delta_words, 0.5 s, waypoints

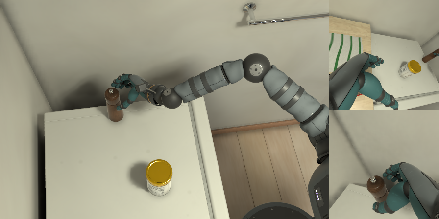R -135 1209 668, -74 66 -15, -19 0 98, 72, tips 15 3 124, 21 90 126, 4 90 125, -12 91 122, -27 92 108. L 125 1103 181, -3 60 80, 94 -27 23, 96, tips 15 12 123, 21 -106 124, 4 -106 125, -13 -107 122, -28 -104 102. Camera 1350, 1 89 46, 100 -1 0

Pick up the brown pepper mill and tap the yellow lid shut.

R left 15 down 12 near 4 tipaway 0 close 1t500500501i500500500m500500500r500500500l500500500 L right 1 tipaway 0
